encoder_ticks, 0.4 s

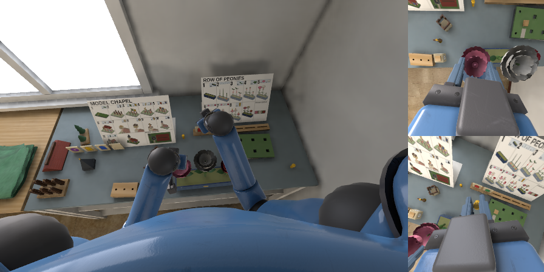R joints -25 3 126 -7 -90 -10, 512 -46 355, 62 15 -77, 46 -86 20, 18. L joints -33 -12 140 -9 -108 18, 353 77 311, 35 -6 -93, -18 -98 0, 50. Torso joints 831. Base. Camera 96 -5 959, 49 -4 -87, -9 -100 0
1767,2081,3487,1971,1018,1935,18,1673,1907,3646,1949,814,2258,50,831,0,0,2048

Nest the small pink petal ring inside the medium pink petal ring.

1767,2081,3487,1972,1018,1935,0,1672,1897,3632,1951,838,2262,40,831,0,0,2048
